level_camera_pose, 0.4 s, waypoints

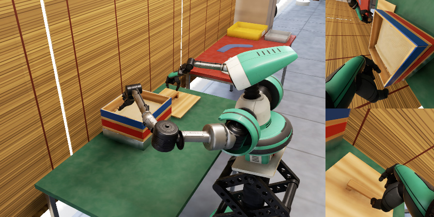R 56 974 1899, -5 100 3, -86 -6 50, 32, tips 15 14 124, 15 79 125, 7 43 74, -10 41 66, -22 39 60. L -207 837 1426, -64 74 22, -42 -10 -90, 29, tips 15 -16 124, 15 -78 125, 7 -43 74, -10 -40 66, -22 -39 59. Base. Camera 1095, 0 51 86, 100 1 0
R514743725495600503414494550032t500500500i500500500m500500500r500500500l500500500 L448709607436574522458490410029t500500500i500500500m500500500r500500500l500500500 B500500500

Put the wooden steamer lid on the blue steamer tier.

R514756725495600503413494549021t501511499i501490499m500500499r500500499l500500499 Lt501501500i500499500m500500499 B500500501
